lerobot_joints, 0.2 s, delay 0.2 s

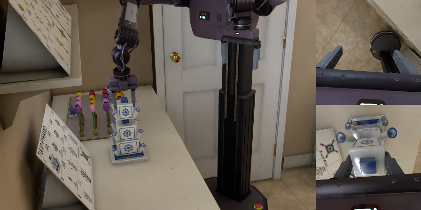R joints 97 8 -125 59 -63 22 91, 604 -100 238, 1 0 -100, -80 59 -1, 64. L joints -25 130 29 110 -74 33 133, 445 336 453, 0 0 -100, 0 -100 0, 110. Torso joints 925. Base. Camera 1561 990 852, -67 -63 -40, -67 74 -5
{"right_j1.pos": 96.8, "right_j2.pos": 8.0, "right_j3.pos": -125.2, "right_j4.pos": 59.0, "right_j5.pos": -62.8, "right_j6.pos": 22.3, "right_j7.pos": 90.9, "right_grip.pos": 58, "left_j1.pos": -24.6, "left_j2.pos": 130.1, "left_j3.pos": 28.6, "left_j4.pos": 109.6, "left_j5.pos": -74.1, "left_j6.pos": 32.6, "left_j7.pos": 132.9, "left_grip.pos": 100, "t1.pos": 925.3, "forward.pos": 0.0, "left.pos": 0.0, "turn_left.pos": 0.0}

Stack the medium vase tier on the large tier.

{"right_j1.pos": 97.0, "right_j2.pos": 8.6, "right_j3.pos": -125.1, "right_j4.pos": 59.4, "right_j5.pos": -62.8, "right_j6.pos": 22.1, "right_j7.pos": 90.7, "right_grip.pos": 49, "left_j1.pos": -24.6, "left_j2.pos": 130.1, "left_j3.pos": 28.6, "left_j4.pos": 109.7, "left_j5.pos": -74.2, "left_j6.pos": 32.6, "left_j7.pos": 133.0, "left_grip.pos": 100, "t1.pos": 925.4, "forward.pos": 0.0, "left.pos": 0.2, "turn_left.pos": 0.0}
